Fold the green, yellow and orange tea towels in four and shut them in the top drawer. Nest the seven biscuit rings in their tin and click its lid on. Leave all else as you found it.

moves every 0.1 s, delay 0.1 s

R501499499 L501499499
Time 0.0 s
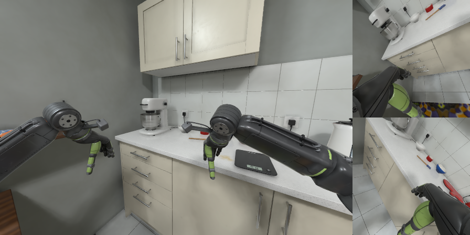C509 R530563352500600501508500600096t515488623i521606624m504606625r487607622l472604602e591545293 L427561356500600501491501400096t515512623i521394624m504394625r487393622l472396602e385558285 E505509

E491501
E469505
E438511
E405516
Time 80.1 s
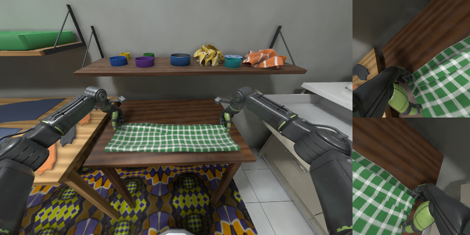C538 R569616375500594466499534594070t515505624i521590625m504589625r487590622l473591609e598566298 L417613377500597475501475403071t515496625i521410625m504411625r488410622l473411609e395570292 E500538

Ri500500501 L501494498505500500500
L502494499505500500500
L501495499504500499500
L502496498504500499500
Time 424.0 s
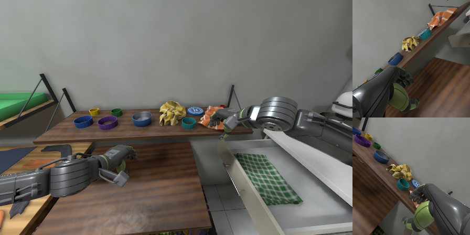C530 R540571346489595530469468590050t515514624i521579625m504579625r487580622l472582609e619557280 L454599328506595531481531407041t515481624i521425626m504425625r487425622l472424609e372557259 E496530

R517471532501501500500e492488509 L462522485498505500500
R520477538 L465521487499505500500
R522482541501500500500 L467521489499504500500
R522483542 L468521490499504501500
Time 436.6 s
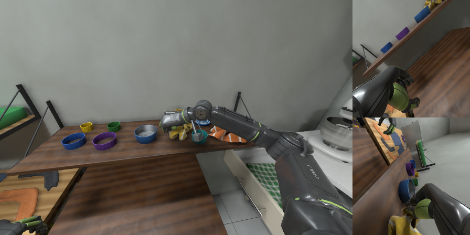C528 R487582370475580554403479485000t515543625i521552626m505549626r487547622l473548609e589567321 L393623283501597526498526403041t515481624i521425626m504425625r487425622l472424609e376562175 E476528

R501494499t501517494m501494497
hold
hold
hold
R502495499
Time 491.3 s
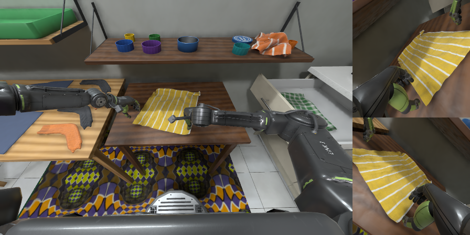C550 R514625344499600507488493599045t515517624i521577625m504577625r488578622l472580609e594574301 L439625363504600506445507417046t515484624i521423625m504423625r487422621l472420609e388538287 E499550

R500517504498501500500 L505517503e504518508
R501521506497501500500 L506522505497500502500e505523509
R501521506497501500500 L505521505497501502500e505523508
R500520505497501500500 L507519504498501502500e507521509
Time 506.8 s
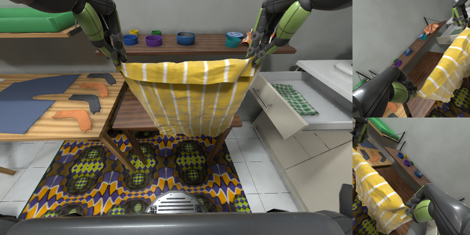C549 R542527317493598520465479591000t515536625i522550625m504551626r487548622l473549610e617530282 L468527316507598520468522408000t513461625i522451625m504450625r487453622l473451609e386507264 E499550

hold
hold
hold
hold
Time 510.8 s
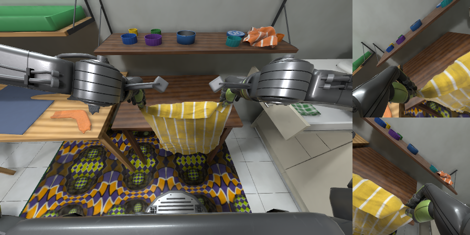C550 R542572329500598521504479598000t514536625i522549625m504551626r487548622l473549610e617542283 L469572327499598520506520402000t513461625i522451625m504450625r487453622l473451609e398508279 E499550

hold
hold
hold
hold
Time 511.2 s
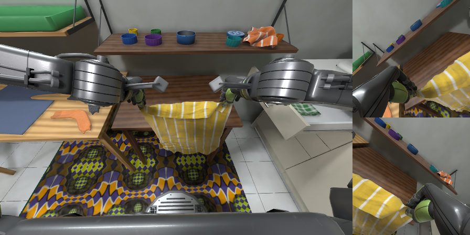C550 R542572329500598521504479598000t514536625i522549625m504551626r487548622l473549610e617542283 L469572327499598520506520402000t513461625i522451625m504450625r487453622l473451609e398508279 E499550

hold
hold
hold
hold
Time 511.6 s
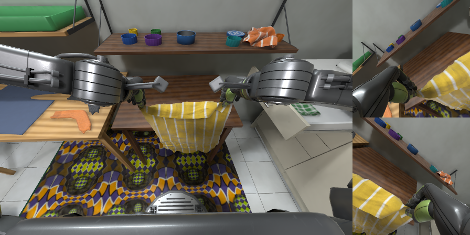C550 R542572328500598521504479598000t514536625i522549625m504551626r487548622l473549610e617542283 L469572327499598520506520402000t513461625i522451625m504450625r487453622l473451609e398508279 E499550

hold
hold
hold
hold
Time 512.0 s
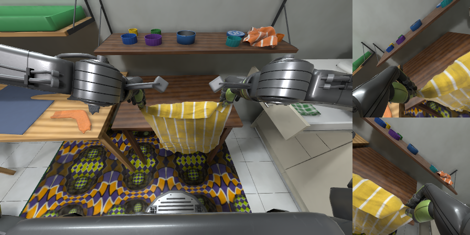C550 R542572328500598521504479598000t514536625i522549625m504551626r487548622l473549610e617542283 L469572327499598520506520402000t513461625i522451625m504450625r487453622l473451609e398508279 E499550

hold
hold
hold
R500504502501499500500 L499504503
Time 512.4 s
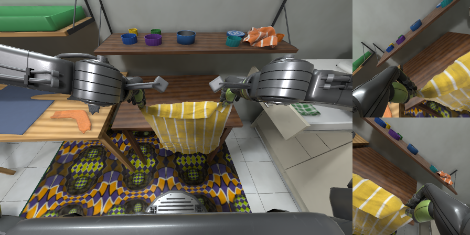C550 R542572328500598521504479598000t514536625i522549625m504551626r487548622l473549610e617542283 L469572327499598520506520402000t513461625i522451625m504450625r487453622l473451609e398508279 E499550

R500510506e502503498 L499510507501501500500
R500516511501498500500 L499517511502503500500
R499520514502497500500 L499521513502504500500
R499524516503496500500 L499524516503504500500e501514512
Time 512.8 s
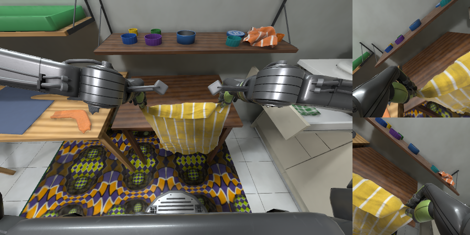C550 R542576332500598522502478598000t514536625i522549625m504551626r487548622l473549610e617543283 L469576331499598522504522402000t513461625i522451625m504450625r487453622l473451609e398510282 E499550

R500525517503495500500 L499525517503504500500
R500525517502496500500 L499525517503504500500
R500526517502496500500 L498526517503504500500
R500526517503496500500 L498526517503504500500
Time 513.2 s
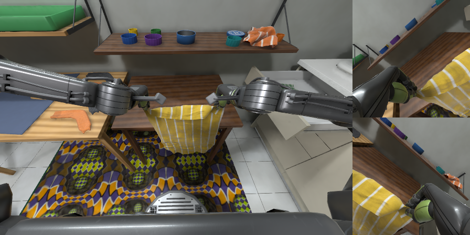C550 R542587339499597525496475597000t514536625i522549625m504551626r487548622l473549610e618550282 L469587338500597525498525403000t513461625i522451625m504450625r487453622l473451609e398518287 E499550

R500525518503496500500 L498525518503504500500
R500523519504496500500 L499524520503503500500e498525511
R500522521504496500500 L499523521504503499500e498529510
R499520523504497501500 L498521523504503499500
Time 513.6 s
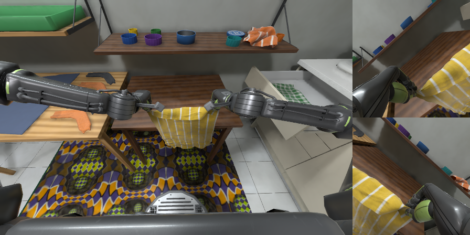C550 R542598348497596529490471595000t514536625i522550625m504551626r487548622l473549610e618556282 L468599347502596529493529404000t513461625i522451625m504450625r487453622l473451609e397528292 E499550

R499519524505498501500 L498518524505502499500
R499516526505498501500e492509508 L498516526505502500500
R500514527505499501500e493507508 L499514527505501500500
R500511529506499501500e491509509 L499511529506501499500
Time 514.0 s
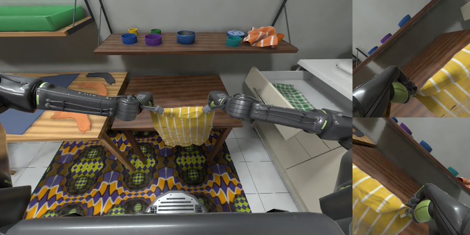C550 R542607359495594534486466593000t514536625i522550625m504551626r487548622l473549610e616561284 L468607358503594534489535407000t513461625i522451625m504450625r487453622l473451609e398537295 E499550

R500510529507500500500e491510509 L499509529507501499500
R500507529507500501500 L498508529507500499500
R500507529506500501500 L499508529506500499500e511514509
R500507530506500501500 L499507530506500499500e512513509
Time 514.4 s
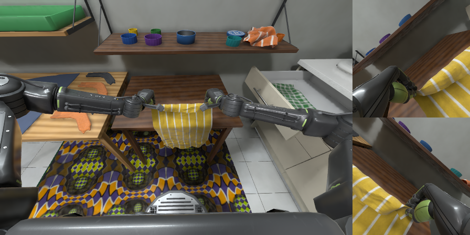C550 R542612372494590542486457589000t514536625i522550625m504551626r487548622l473549610e612565288 L468612371505590543489543410000t513461625i522451625m504450625r487453622l473451609e401544298 E499550

R499507530507500501500 L499507530506500499500e511515508
R500506527506500501500 L498507527506500499500e510516507
R500505524505500500500 L499505524506500499500
R499503519505500500500 L499503519505500499500
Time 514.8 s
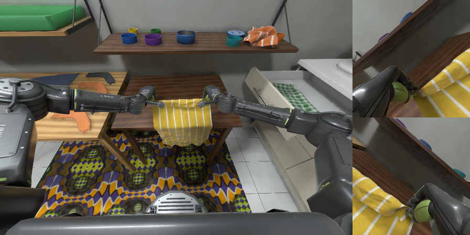C550 R542615386492587550487450586000t514536625i522550625m504551626r487548622l473549610e607569292 L467615385506587550489550414000t513461625i522451625m504450625r487453622l473451609e405549302 E499550

R499503514504500501500 L499503514503500500500
R500500507 L499501507502500500500
hold
R500498499
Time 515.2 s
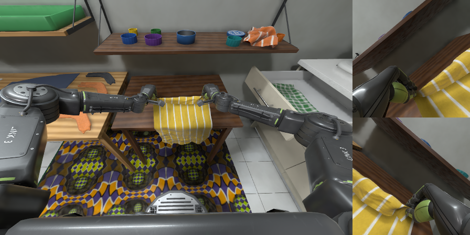C550 R541617392492584554487446583000t514536625i522550625m504551626r487548622l473549610e603572294 L467617391506584554489554417000t513461625i522451625m504450625r487453622l473451609e408554303 E499550

hold
hold
B502500500
B511500500
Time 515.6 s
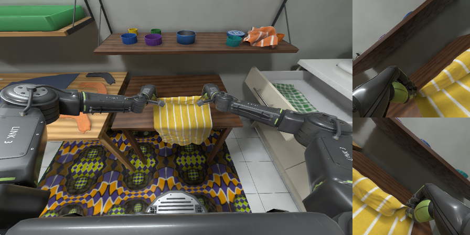C550 R541617393492584554487446583000t514536625i522550625m504551626r487548622l473549610e603572294 L467617392506584554489554417000t513461625i522451625m504450625r487453622l473451609e408554303 E499550

B524500500
B536500500
B544500500
B546500500
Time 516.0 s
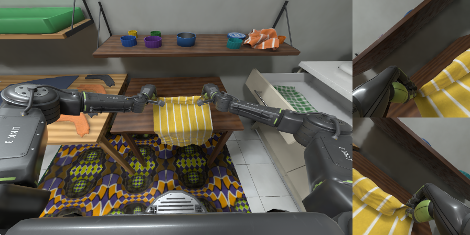C550 R541616394492584554487445583000t514536625i522550625m504551626r487548622l473549610e603573296 L467616393506584554490555417000t513461625i522451625m504450625r487453622l473451609e408554305 E499550

B543500500
B535500500
L500495495 B523500500
B510500500
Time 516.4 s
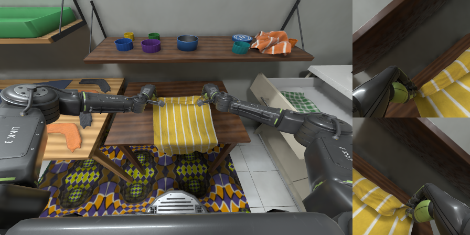C550 R541617392492584553487446583000t514536625i522550625m504551626r487548622l473549610e603572292 L467618391506584554490554417000t513461625i522451625m504450625r487453622l473451609e408554301 E499550

hold
hold
hold
hold
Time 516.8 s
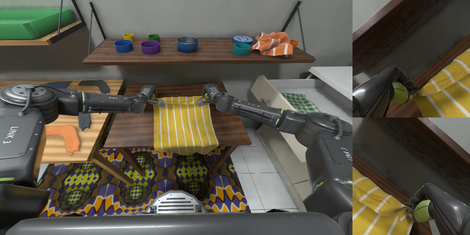C550 R542616392492584554487445583000t514536625i522550625m504551626r487548622l473549610e604572293 L467617391506584554490555417000t513461625i522451625m504450625r487453622l473451609e407554302 E499550

hold
hold
hold
hold
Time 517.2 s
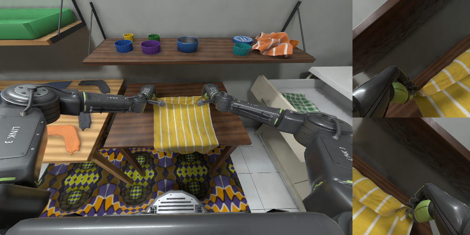C550 R541617393492584554487446583000t514536625i522550625m504551626r487548622l473549610e603572294 L467617392506584554489554417000t513461625i522451625m504450625r487453622l473451609e408554303 E499550

hold
hold
E499497
E497488
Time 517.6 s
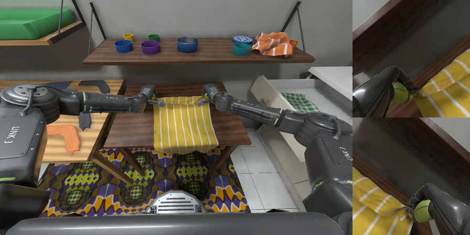C550 R542617393492584554487446583000t514536625i522550625m504551626r487548622l473549610e603572294 L467617392506584554490555417000t513461625i522451625m504450625r487453622l473451609e408554303 E499550

E495479
E496479
hold
hold
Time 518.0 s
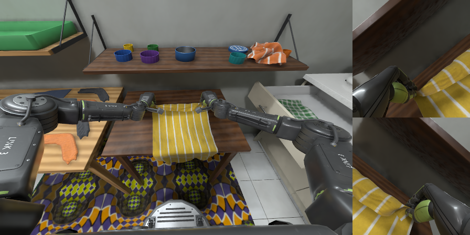C546 R539618392491584554486446583000t514536625i522550625m504551626r487548622l473549610e602574295 L465618390506584554491554417000t513461625i522451625m504450625r487453622l473451609e407555301 E498546

hold
hold
hold
hold
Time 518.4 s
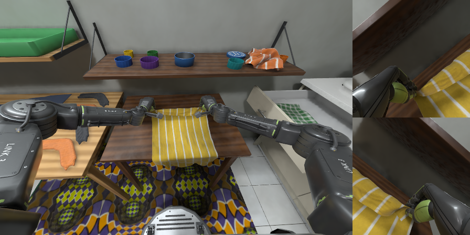C545 R539619392491584554486446583000t514536625i522550625m504551626r487548622l473549610e602574295 L464619390505584554491554417000t513461625i522451625m504450625r487453622l473451609e406556300 E498545

hold
hold
hold
hold
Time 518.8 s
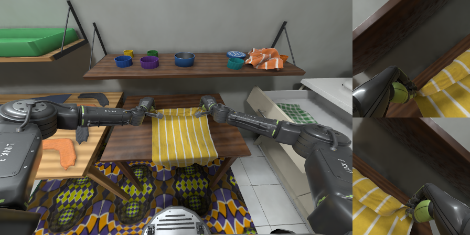C545 R539619392491584554486446583000t514536625i522550625m504551626r487548622l473549610e602574295 L464619390505584554491554417000t513461625i522451625m504450625r487453622l473451609e406556300 E498545

R500499500 L500499500
R500499503501500500500 L500500503501500500500
R499500508502500500500 L500500508502500500500
R500501513504500501500 L500501513504500500500
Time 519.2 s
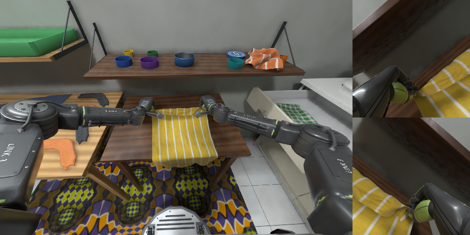C545 R539619394491583554486445582000t514536625i522550625m504551626r487548622l473549610e602575295 L464619391505583555491555417000t513461625i522451625m504450625r487453622l473451609e407556301 E498545

R500502517505500501500 L500502517505500499500
R500502521505500501500 L500502520505500499500
R499501523506500501500 L499501522506500499500e515513506
R500501522506500501500 L500501523506500499500
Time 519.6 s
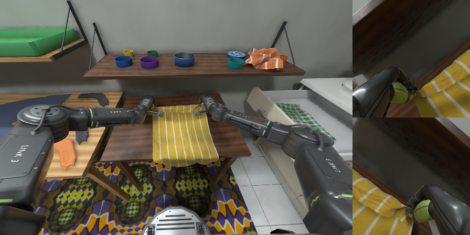C545 R539620402489580560487440578000t514536625i522550625m504551626r487548622l473549610e597578297 L464620400506580560492561421000t513461625i522451625m504450625r487453622l473451609e410561302 E498545

R500501521506500501500 L500502522506500499500
R500502520506500501500 L500502520505500500500
R500501518505500500500 L500501517505500500500
R500500514504500500500 L499500514504500499500
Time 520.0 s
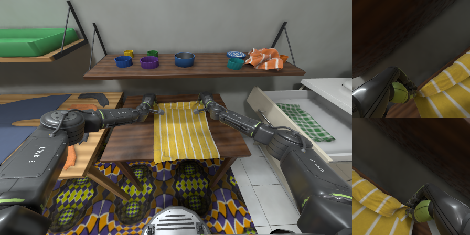C545 R539621412488574566487433573000t514536625i522549625m504551626r487548622l473549610e589584299 L465621410507575566492567426000t513461625i522451625m504450625r487453622l473451609e417568304 E498545

R499500510503500500500 L499500510503500499500
Re491503503 L500499505502500500500
R500498500
R501497499501500500500
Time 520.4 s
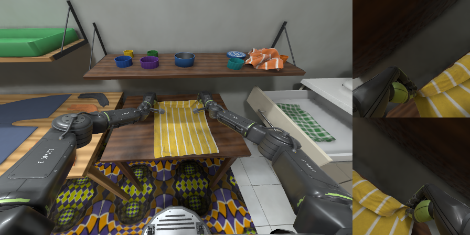C545 R538622416488573568487431571000t514536625i522549625m504551626r487548622l473549610e584587300 L465622414508572569492569428000t513461625i522451625m504450625r487453622l473451609e421572304 E498545

L500499498
hold
hold
hold
R500498502501501501500 L500498504501500500500
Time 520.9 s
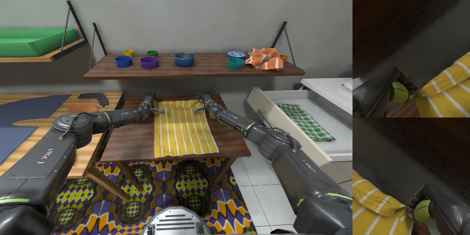C545 R539622416488572568487431571000t514536625i522549625m504551626r487548622l473549610e584587300 L465622414507572569492569428000t513461625i522451625m504450625r487453622l473451609e421572304 E498545

R500498505 L500499509
R500499506501500500500 L501499511502500500500
R500499506502500500500 L500499510
L500498506
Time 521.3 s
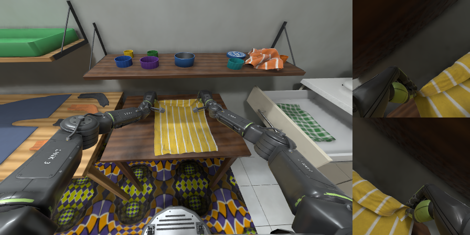C545 R539622419488571569488430570000t514536625i522549625m504551626r487548622l473549610e582588301 L465622418507571570492571430000t513461625i522451625m504450625r487453622l473451609e425574305 E498545

hold
hold
R500497499
hold
hold
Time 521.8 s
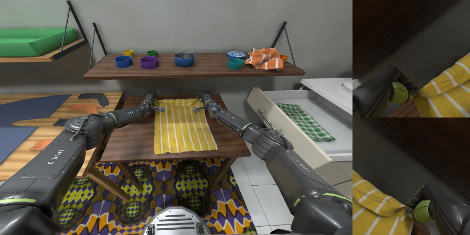C545 R539622419488570570489429569000t514536625i522549625m504551626r487548622l473549610e580589301 L465622419507571570492571430000t513461625i522451625m504450625r487453622l473451609e427575305 E498545

hold
L500498498
R499497498
hold
R500498498
hold
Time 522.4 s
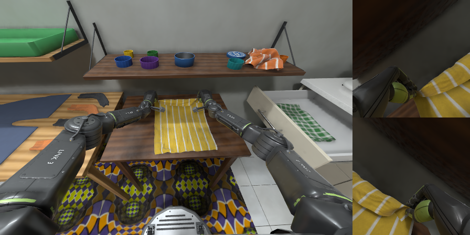C545 R539621419488570570489429569000t514536625i522549625m504551626r487548622l473549610e580589301 L465622419507571570492571430000t513461625i522451625m504450625r487453622l473451609e427575305 E498545

hold
R500498498 L500498497
R500495494499499500500 L501496493499500500500
R501493489498499500500 L501493488498500500500e489487500
R502490484497498499500 L502490482497501500500e484482500
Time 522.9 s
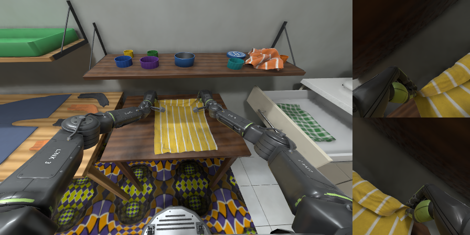C545 R539621418488571569488430570000t514536625i522549625m504551626r487548622l473549610e582588301 L465621417507571570492570429000t513461625i522451625m504450625r487453622l473451609e426574305 E498545

R503490480495498499500 L502488478496501500500
R503487478495498499500 L502487474495501501500
R503488476494498499500 L503487472494502501500
R503487475494497499500e523474495 L503487472494502500500e483476496
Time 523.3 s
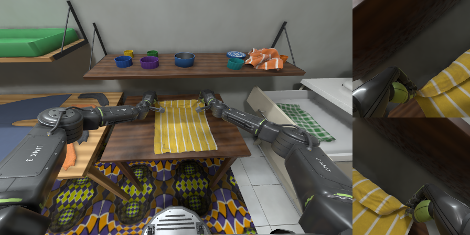C545 R540617409487576564485435574000t514536625i522549625m504551626r487548622l473549610e592581299 L466617407508576565491565425000t513461625i522451625m504450625r487453622l473451609e417565304 E498545

R503487475494497499500e521474495 L503487472494502500500
R504488475494497498500e519475494 L503487472494502501500
R503489474494497498500 L504489472494501501500
R503490474493497498500 L504491472493501501500
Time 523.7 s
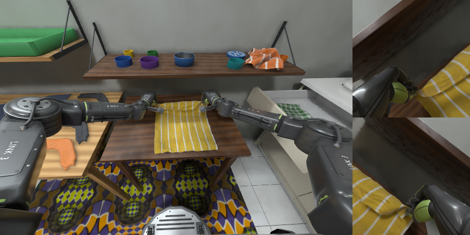C545 R542612399486581557480442579000t514536625i522549625m504551626r487548622l473549610e602570296 L468612395509581558488559420000t513461625i522451625m504450625r487453622l473451609e409555302 E498545

R503494474492497498500 L504494471492502501500
R504497473492497498500 L504496471491503501500e494480495
R503499472491497498500 L504499471491502501500e497480496
R503501472490497497500 L504501471491502502500
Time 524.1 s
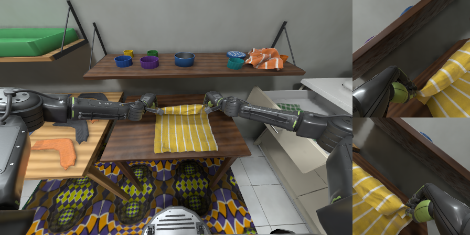C545 R543610387486587547475451584000t514536625i522550625m504551626r487548622l473549610e609562292 L469610383509587548485549414000t513461625i522451625m504450625r487453622l473451609e405547299 E498545

R504503472490497497500t505535483 L504503471490502502500e496490496
R504504473490496497500 L504504472490503502500e494497496
R503505473490496497500 L504505473490503502500e497494497
R502508474491497497500 L504508473490502502500
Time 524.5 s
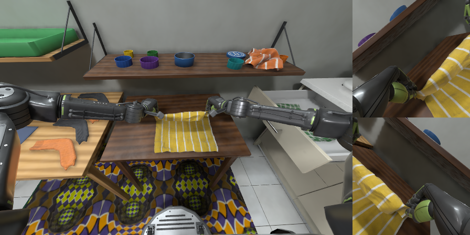C545 R545613375488594533469465588000t514536625i522550625m504551626r487548622l473549610e613555288 L471613370507594534480535408000t513461625i522451625m504450625r487453622l473451609e403542297 E498545

R503511474491497497500 L504511474490502502500
R503514475491497497500e502491497 L504514475491502502500e498505500
R502516477492498496500 L504516477492502502500e498510501
R501519479492498496500 L503519479492501502500
